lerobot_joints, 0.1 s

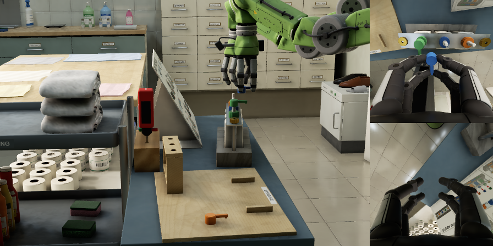R joints 34 0 40 76 114 155 29, 433 -437 169, 0 0 -100, 63 78 0, 30, tips 19 -23 146, 18 23 147, -18 23 147, -18 -23 147. L joints -42 -7 70 49 120 149 -108, 404 -97 214, -2 1 -100, 1 -100 -1, 17, tips 19 16 145, 18 -17 145, -18 -7 146, -18 10 146. Torso joints 792. Base. Camera 433 1471 519, 9 -96 -26, -100 -9 -1
{"right_j1.pos": 34.0, "right_j2.pos": -0.4, "right_j3.pos": 40.1, "right_j4.pos": 75.8, "right_j5.pos": 113.6, "right_j6.pos": 155.1, "right_j7.pos": 28.6, "right_grip.pos": 24, "right_thumb_x.pos": 18.8, "right_thumb_y.pos": -23.0, "right_thumb_z.pos": 146.4, "right_index_x.pos": 18.4, "right_index_y.pos": 22.8, "right_index_z.pos": 147.0, "right_middle_x.pos": -18.4, "right_middle_y.pos": 23.1, "right_middle_z.pos": 146.7, "right_ring_x.pos": -18.4, "right_ring_y.pos": -23.0, "right_ring_z.pos": 146.9, "left_j1.pos": -42.0, "left_j2.pos": -7.4, "left_j3.pos": 70.0, "left_j4.pos": 49.5, "left_j5.pos": 119.7, "left_j6.pos": 148.7, "left_j7.pos": -108.1, "left_grip.pos": 13, "left_thumb_x.pos": 18.8, "left_thumb_y.pos": 16.0, "left_thumb_z.pos": 145.4, "left_index_x.pos": 18.4, "left_index_y.pos": -16.6, "left_index_z.pos": 145.1, "left_middle_x.pos": -18.4, "left_middle_y.pos": -7.2, "left_middle_z.pos": 145.6, "left_ring_x.pos": -18.4, "left_ring_y.pos": 10.4, "left_ring_z.pos": 145.6, "t1.pos": 791.7, "forward.pos": 0.0, "left.pos": 0.0, "turn_left.pos": 0.0}

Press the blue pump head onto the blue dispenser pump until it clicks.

{"right_j1.pos": 33.9, "right_j2.pos": -0.7, "right_j3.pos": 40.4, "right_j4.pos": 75.9, "right_j5.pos": 113.4, "right_j6.pos": 155.4, "right_j7.pos": 28.5, "right_grip.pos": 24, "right_thumb_x.pos": 18.8, "right_thumb_y.pos": -23.1, "right_thumb_z.pos": 146.4, "right_index_x.pos": 18.4, "right_index_y.pos": 22.9, "right_index_z.pos": 146.9, "right_middle_x.pos": -18.4, "right_middle_y.pos": 23.3, "right_middle_z.pos": 146.6, "right_ring_x.pos": -18.4, "right_ring_y.pos": -23.1, "right_ring_z.pos": 146.9, "left_j1.pos": -44.0, "left_j2.pos": 0.5, "left_j3.pos": 61.8, "left_j4.pos": 48.5, "left_j5.pos": 123.4, "left_j6.pos": 144.8, "left_j7.pos": -102.3, "left_grip.pos": 2, "left_thumb_x.pos": 18.6, "left_thumb_y.pos": -4.7, "left_thumb_z.pos": 135.3, "left_index_x.pos": 18.4, "left_index_y.pos": 12.3, "left_index_z.pos": 130.1, "left_middle_x.pos": -18.4, "left_middle_y.pos": 22.7, "left_middle_z.pos": 126.2, "left_ring_x.pos": -18.4, "left_ring_y.pos": -20.5, "left_ring_z.pos": 127.1, "t1.pos": 791.8, "forward.pos": 0.0, "left.pos": 0.0, "turn_left.pos": 0.0}
